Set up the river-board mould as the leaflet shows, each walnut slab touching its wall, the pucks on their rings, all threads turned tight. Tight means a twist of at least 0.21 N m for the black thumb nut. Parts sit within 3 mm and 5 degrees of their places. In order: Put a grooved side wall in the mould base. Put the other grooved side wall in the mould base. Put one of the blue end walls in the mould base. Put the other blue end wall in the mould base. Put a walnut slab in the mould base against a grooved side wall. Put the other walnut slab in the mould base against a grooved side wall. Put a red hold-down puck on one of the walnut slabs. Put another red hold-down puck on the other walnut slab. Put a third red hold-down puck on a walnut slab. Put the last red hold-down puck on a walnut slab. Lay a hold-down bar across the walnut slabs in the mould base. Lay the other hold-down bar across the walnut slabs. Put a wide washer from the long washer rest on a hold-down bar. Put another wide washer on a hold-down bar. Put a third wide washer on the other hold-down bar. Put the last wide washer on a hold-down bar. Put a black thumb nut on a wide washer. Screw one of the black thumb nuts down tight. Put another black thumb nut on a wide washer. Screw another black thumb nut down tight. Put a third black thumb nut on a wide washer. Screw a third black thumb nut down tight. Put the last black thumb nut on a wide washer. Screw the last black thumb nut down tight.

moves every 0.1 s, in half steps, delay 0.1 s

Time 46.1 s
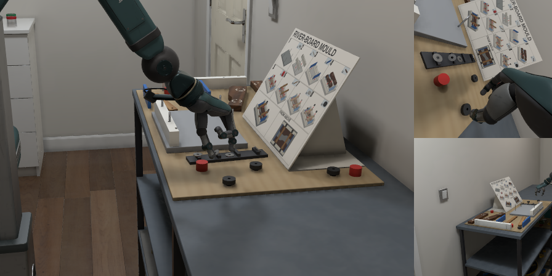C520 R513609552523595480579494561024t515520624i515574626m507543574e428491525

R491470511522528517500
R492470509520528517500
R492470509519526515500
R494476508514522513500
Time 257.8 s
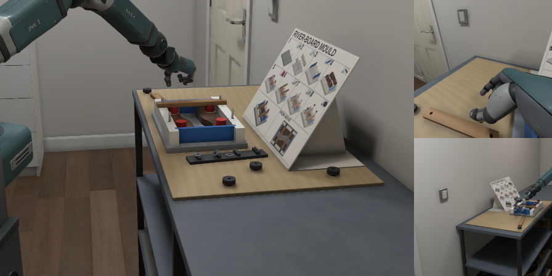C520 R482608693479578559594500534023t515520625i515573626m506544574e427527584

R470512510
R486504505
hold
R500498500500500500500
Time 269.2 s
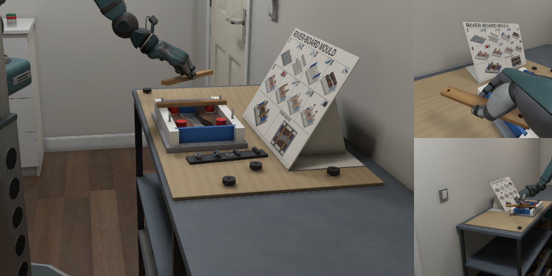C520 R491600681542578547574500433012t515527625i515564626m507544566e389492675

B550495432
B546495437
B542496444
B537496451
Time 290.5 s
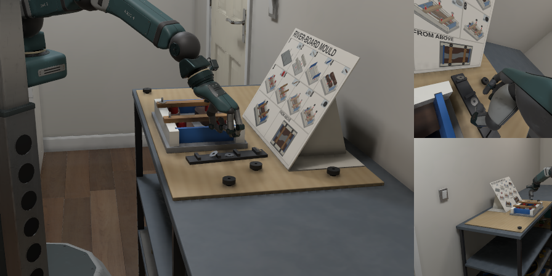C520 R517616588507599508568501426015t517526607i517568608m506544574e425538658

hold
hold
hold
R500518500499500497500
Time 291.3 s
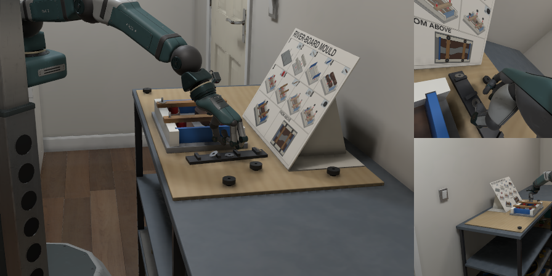C520 R519623586510599505567498426015t517526607i517568608m506544574e426546656

R499520502
R500514500
R500512500
R500510500
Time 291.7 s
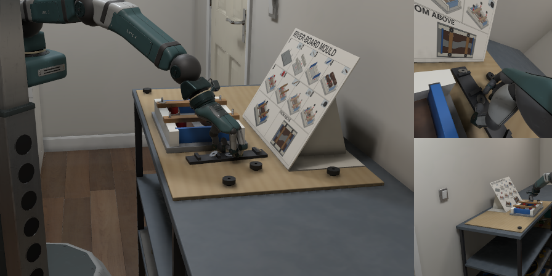C520 R519627586510599505567497426015t517526607i517568608m506544574e427548656

R500506500
Rt500499500
hold
Rt500505500i500494499
Rt500504501
Ri501495500
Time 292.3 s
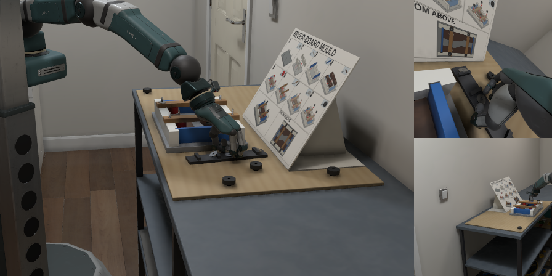C520 R519628586510599505567497426014t517526606i517567608m506544574e427548656

Rt500504500i500495500
Ri500495500
Rt500504500i500495500
Rt500501500i500499500
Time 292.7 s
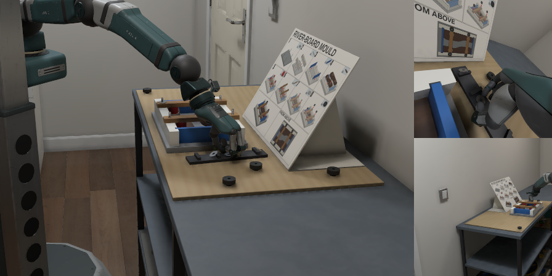C520 R518628586510599505567497426009t517529607i518561608m506544574e427548656

Rt500502499i500498498m500500499
Rt500503498i501497497m500500497
hold
Rt500504499i501495498m500500497
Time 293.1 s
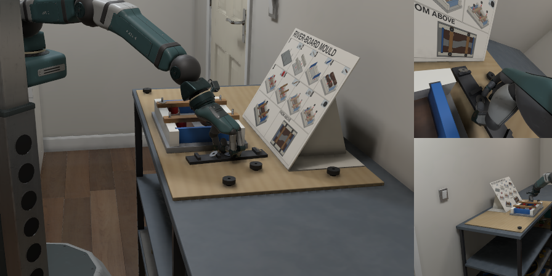C520 R518628586510599505567497426008t518529607i518560608m506544573e427548656

Rm500500497
Rm500500497
hold
R500498500t500503498m500500497
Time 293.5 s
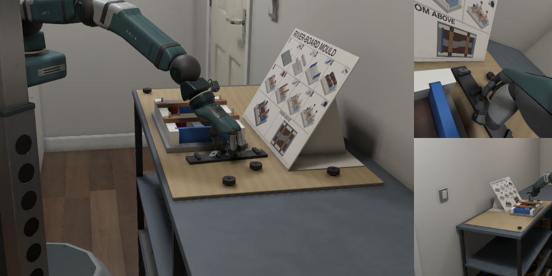C520 R518627586510599505567497426007t518530607i518561608m506544569e427548656

R500492500
R502484501
R502476505498498499500m500501498
R502462519
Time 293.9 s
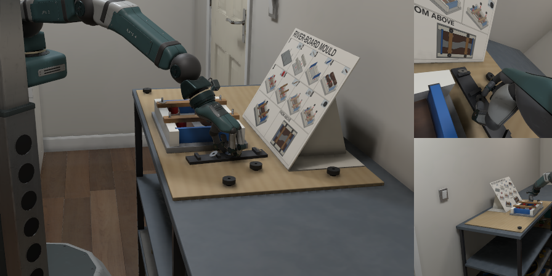C520 R519626586510599505567497426007t518530607i518561609m506544566e426547656

R504448533500496500500
R505430552500494500500
R508422569499490502500
R507428584501488503500
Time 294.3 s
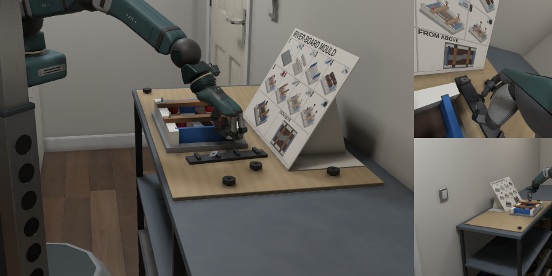C520 R519616593511599505569496428007t518530607i518561609m506545565e425536660

R506446595502488501500
R504468605502488501500
R500486612502486501500
R497496613500484500500
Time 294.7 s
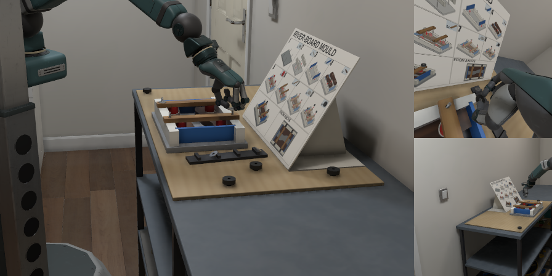C520 R520604611510599506575496434007t518530607i518561609m506545564e423519670

R495498614500484500500
R490500614502484501500
R486500614502484501500
R483500610502484501500
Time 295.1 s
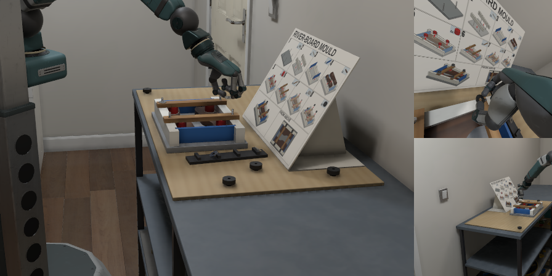C520 R519604634509599506582496443007t518530607i518561609m506545564e420509680

R482502603502486501500
R484512577502490501500
R489520548502494501500
R496516522
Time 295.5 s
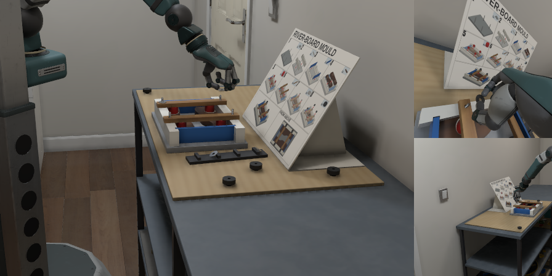C520 R515605654509599507587496451007t518530607i518561609m506545564e417502688

hold
R501502503
R502500501
hold
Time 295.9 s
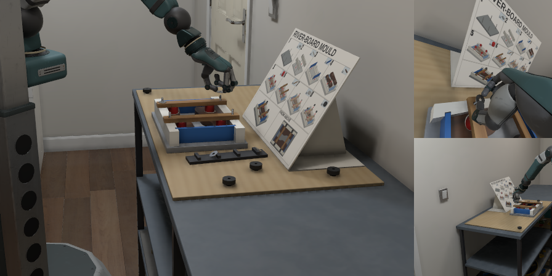C520 R514607657508599508588497452007t518530607i518561609m506545564e417503688

R502502501499498502500
R500508500
R501510498
R501512498
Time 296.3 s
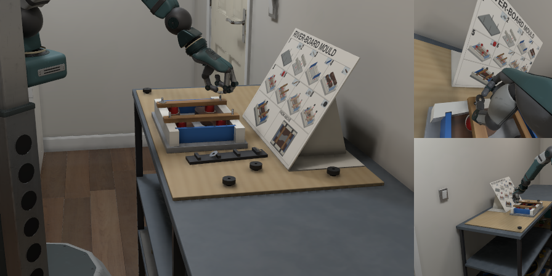C520 R515607657507599508588497453007t518530607i518561609m506545564e418503688

R500514500
R500516500
R500516500
R502516501
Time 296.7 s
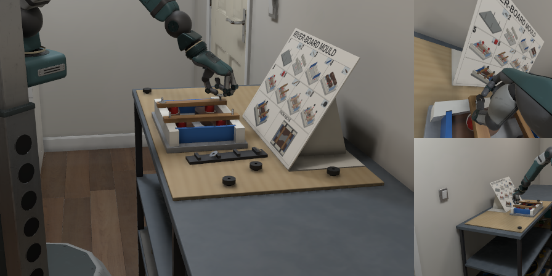C520 R515610657507599508588497453007t518530607i518561609m506545564e419504688

R500508500
hold
hold
hold
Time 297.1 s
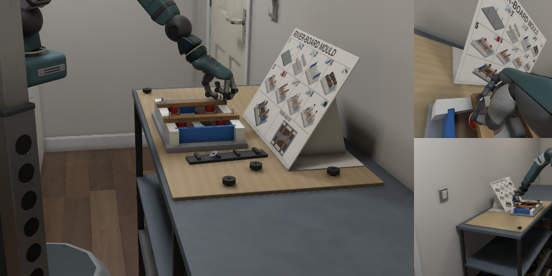C520 R515612657507599508588497453007t518530607i518561609m506545564e420505688

Rt500502499i501495498
Rt500501499i500498499
Rt500499500i500501500
Rt500496500i500504500
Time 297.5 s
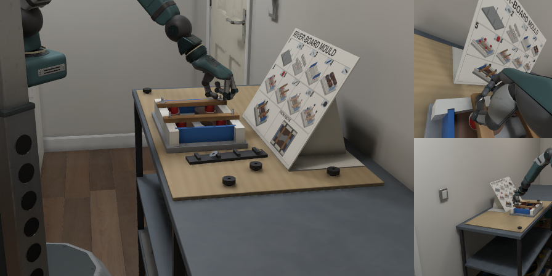C520 R515612657507599508588497453007t518530607i518561609m506545564e420505688

Rt500494500i500506500
Rt499497500i499506500m500499503
Ri499503499m500499505
Rt500501499m500500506
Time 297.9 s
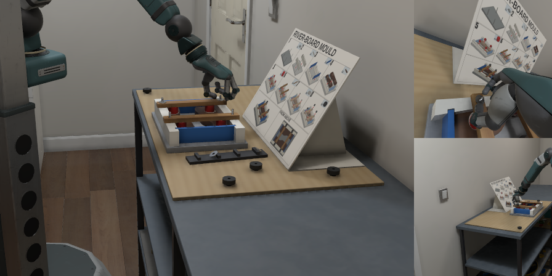C520 R515612657507599508588497453015t517526607i518567609m506544566e420505688

Rm500500506
Rm500500505
hold
hold
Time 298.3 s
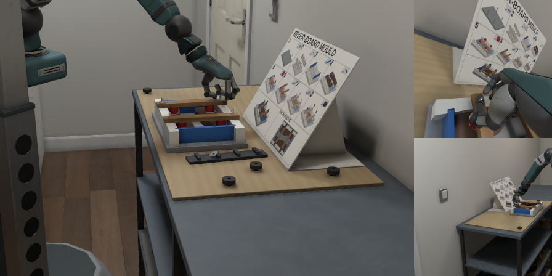C520 R515612657507599508588497453014t517526606i517567608m506544573e420505688

R500496500
R500480500
R500464500
R500458500
R500462500
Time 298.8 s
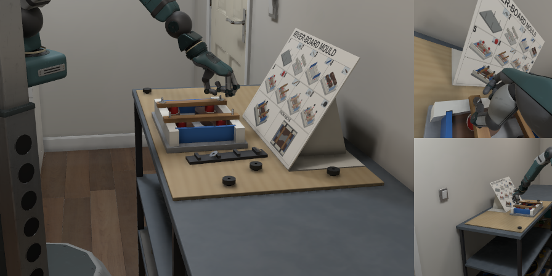C520 R515608657507599508588497453014t517526606i517567608m506544574e418504688

R500476500
hold
hold
hold
